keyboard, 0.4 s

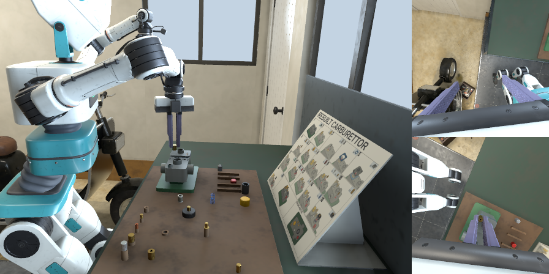R -103 333 997, 0 100 0, 97 0 24, 14. L -279 137 1450, 0 100 0, 22 0 -98, 128. Base. Camera 455, 1 29 96, 100 -2 0

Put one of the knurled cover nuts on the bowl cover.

R> e48 x10
